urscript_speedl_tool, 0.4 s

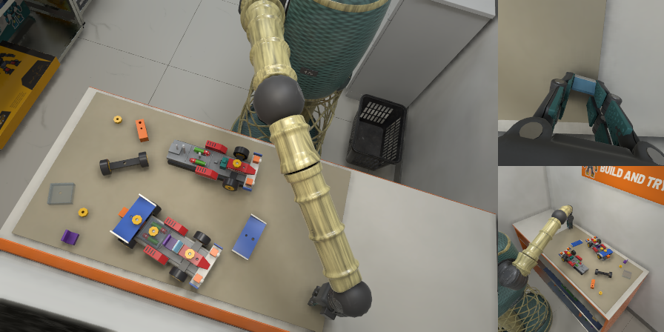R 326 1044 43, -1 100 0, 86 1 -52, 33. Base. Camera 1083, 10 91 41, 99 -11 0

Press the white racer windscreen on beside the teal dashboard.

speedl(in_tool([0.016, -0.041, -0.159, 0.00, 0.00, 0.35]), a=5)
rq_move(254)
set_base([0.000, 0.000, 0.000])
